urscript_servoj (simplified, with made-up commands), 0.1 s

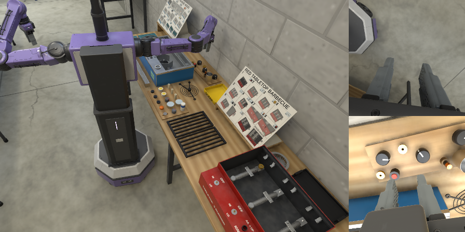R joints 76 101 104 71 -52 -110 83, 322 -728 188, 0 0 -100, -98 -21 0, 32. L joints 128 100 82 118 -7 -164 40, 340 460 316, 0 0 -100, 82 57 0, 40. Torso joints 693. Base. Camera -1130 -113 1052, 66 -18 -73, -21 -98 5
right: servoj([1.3203, 1.7649, 1.8088, 1.2410, -0.9068, -1.9156, 1.4563])
right: rq_move(168)
left: servoj([2.2260, 1.7485, 1.4279, 2.0620, -0.1249, -2.8591, 0.6964])
left: rq_move(146)
set_torso([0.693])
set_base([0.000, 0.000, 0.0000])

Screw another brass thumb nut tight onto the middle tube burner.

right: servoj([1.3141, 1.7487, 1.7804, 1.2141, -0.9186, -1.8709, 1.4218])
right: rq_move(157)
left: servoj([2.2261, 1.7469, 1.4273, 2.0616, -0.1256, -2.8581, 0.6966])
set_base([0.000, 0.000, 0.0001])
